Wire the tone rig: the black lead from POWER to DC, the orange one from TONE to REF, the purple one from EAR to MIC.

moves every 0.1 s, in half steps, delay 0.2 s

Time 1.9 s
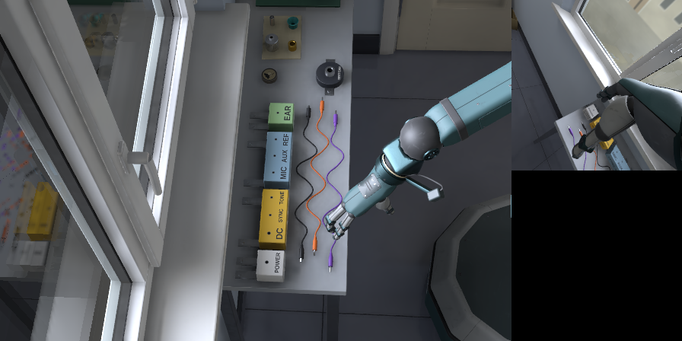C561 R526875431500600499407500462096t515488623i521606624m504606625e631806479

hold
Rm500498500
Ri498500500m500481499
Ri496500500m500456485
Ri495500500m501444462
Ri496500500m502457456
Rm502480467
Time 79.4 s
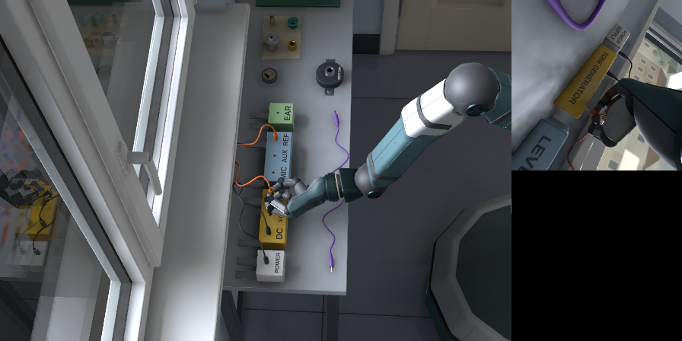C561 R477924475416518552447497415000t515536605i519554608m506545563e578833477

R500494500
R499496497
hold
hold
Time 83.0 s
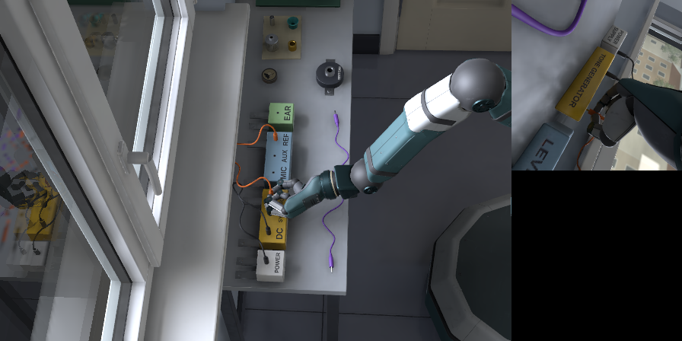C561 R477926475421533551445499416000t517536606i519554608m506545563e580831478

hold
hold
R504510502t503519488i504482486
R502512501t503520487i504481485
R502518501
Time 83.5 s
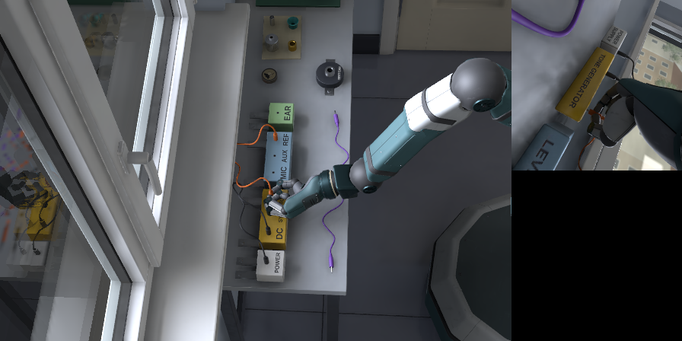C561 R477926475421534551445500416000t517536606i519554608m506545563e580831477

R504522502
R504520500
hold
hold
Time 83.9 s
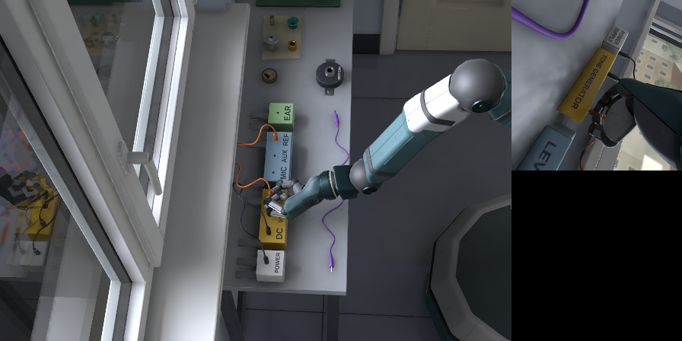C561 R477928475421534551445500416000t515537606i519554608m506545563e579832477

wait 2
R502508501t503511495i502489493
R500504500t499500500i500499500
R500502500t500498500i500502500
R499500502t500496500i500504500
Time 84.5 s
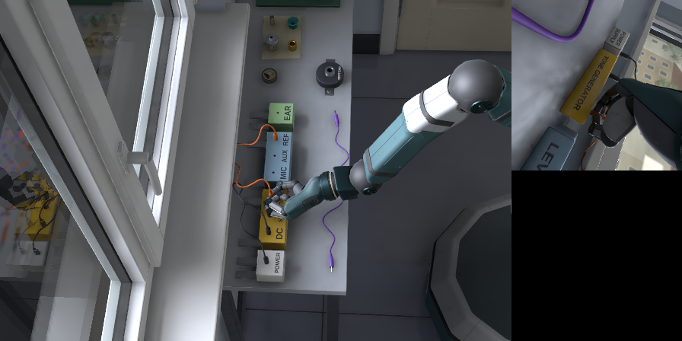C561 R477928475421534551445500416000t515536606i519554609m506545563e579832477

Rt501492499i499511499m500499503
R500498500t502491500i498511499m500500506
R503498499t502496500i499506499m500500506
R506496496t502501501m500500506
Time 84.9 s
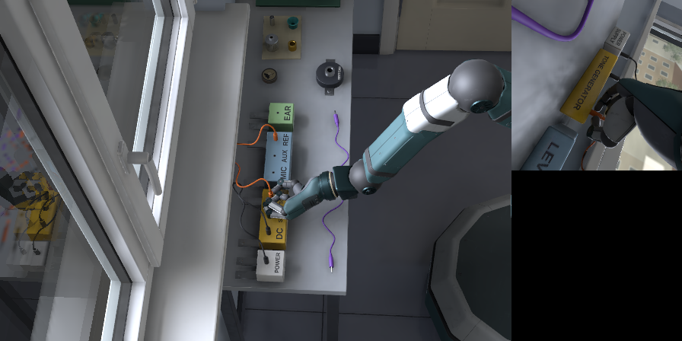C561 R477928475421534551445500416010t515529605i518563608m506544565e580831477

R513494495m500500505
R525490494500498500500i500499500m500499505
R538486497501498494500
R550480505499500487500m500500502
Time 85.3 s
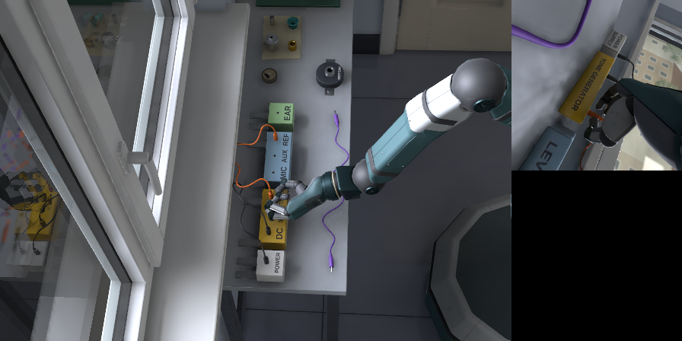C561 R480927474421534551446500416010t517529606i518565607m506544572e582829477

R562474519493506482500
R564474533486512478500
R555478549475520478500
R540482562468528479500
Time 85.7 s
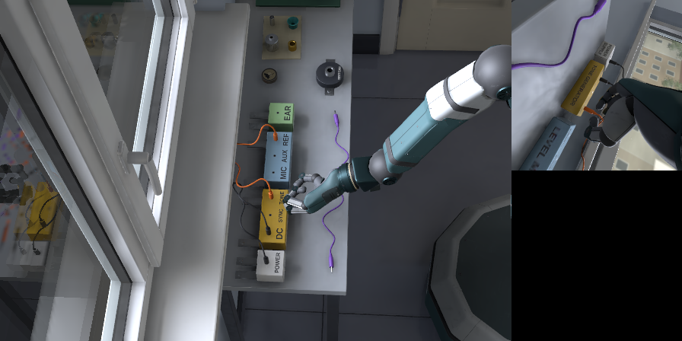C561 R491923476426544551444503417009t517530606i518564608m506543574e590822478

R533486569466534483500
R530488570465536485500
R529490568465536485500
R529494568467536485500
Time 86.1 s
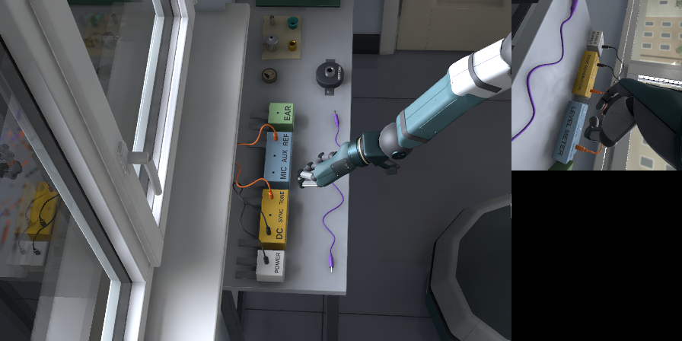C561 R501920491448568552425493434009t517530606i518564608m506544574e603814484

R526500569468538488500
R524506570467540490500
R522512569467540490500
R522516569469540491500
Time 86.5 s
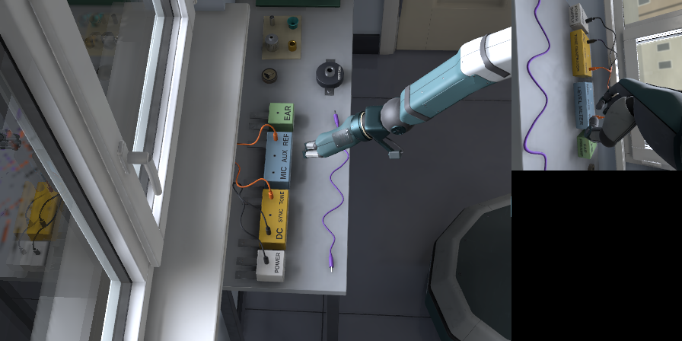C561 R508920504469584544409487460009t517530606i518564608m506544574e608812488

R520520568471540491500
R520522568471540491500
R521520566472540494500
R522518564474540495500
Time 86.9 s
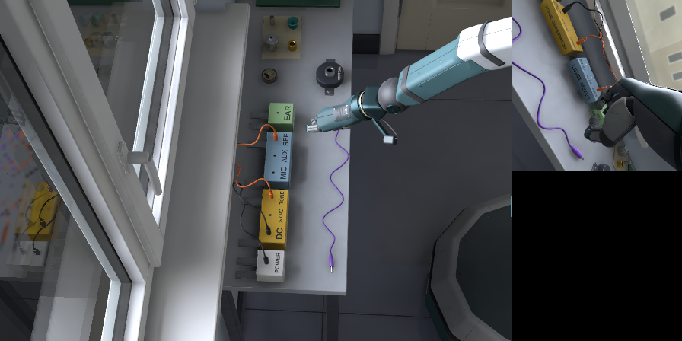C561 R513925518487595530401488492009t517530606i518564608m506544574e606813493

R520518559477536497500
R515516550482530496500
R513512539486524498500
R510508531490518498500
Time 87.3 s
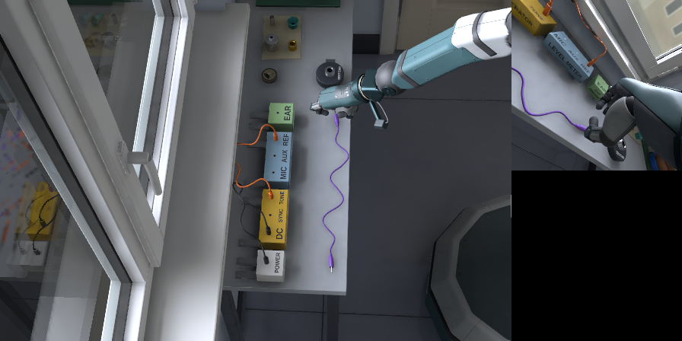C561 R517929529496599514402493521009t517530606i518564608m506544574e605815497

R505504518
R503500508498502499500
R502500501
hold
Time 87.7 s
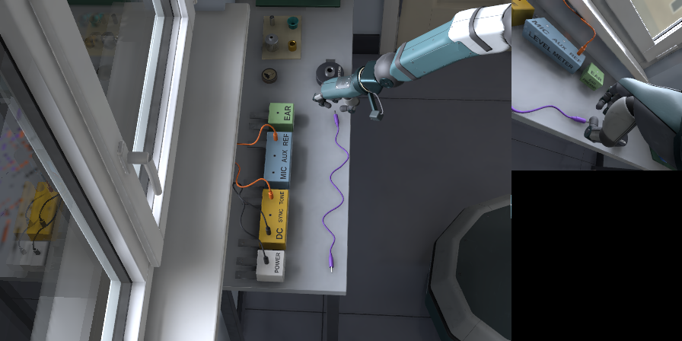C561 R518930533498600510404495529009t517530606i518564608m506544574e604815499

hold
hold
R501512498
R501526494
R500536491
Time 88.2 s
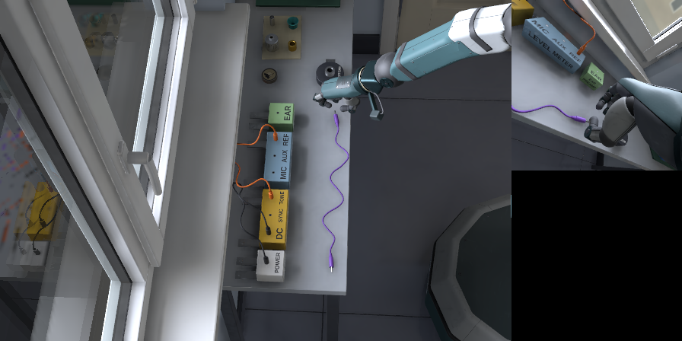C561 R518931533498600510404495529009t517530606i518564608m506544574e603816499

R501538492500498500500
R500534496
R499528497
R501522498
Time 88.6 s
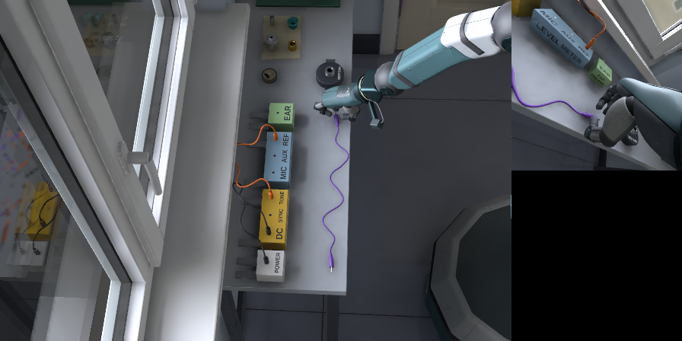C561 R518939531498600510404495528009t517530606i518564608m506544574e599818501

R500516500
R500510500
hold
hold
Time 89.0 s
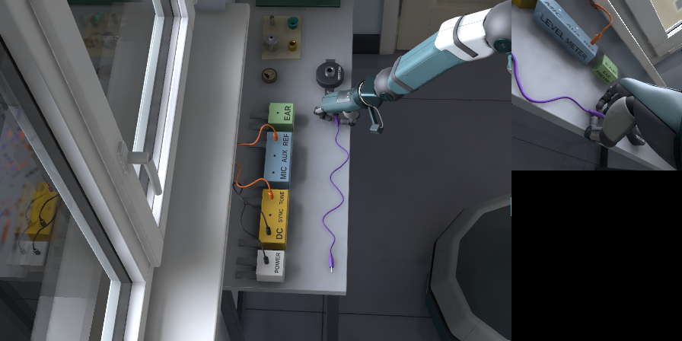C561 R518942531498600510404495528009t517530606i518564607m506544574e597820501

Rt501500501
hold
hold
Rt501504501i501495501
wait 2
Rt500502500i500495500
Ri500495500
Rt500498500
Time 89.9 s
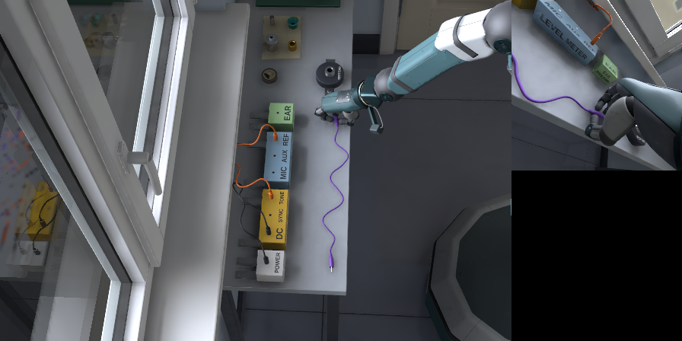C561 R518942531498600510404495528003t518534606i519560608m506544574e597820501

Rt501500500i500499500
Rt501506497i501495497m500500497
Rt501511495i502491495
Rt501512494i502489494m500500497
